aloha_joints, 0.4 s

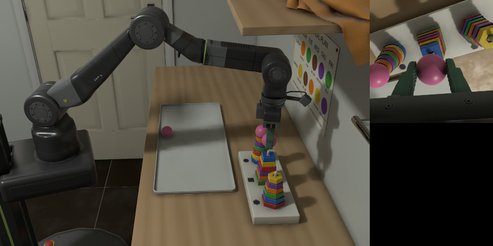R joints 24 61 36 0 83 5, 675 -349 979, 0 0 -100, -49 -87 0, 42. Torso joints 463. Base. Camera 154 -1232 1619, 25 83 -50, 95 -30 -3
[0.424, 1.060, 0.630, 0.002, 1.453, 0.090, 0.38, 0.463, 0.000, 0.000, 0.000]

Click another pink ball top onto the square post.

[0.425, 1.062, 0.633, 0.001, 1.445, 0.090, 0.27, 0.463, 0.000, 0.000, 0.000]
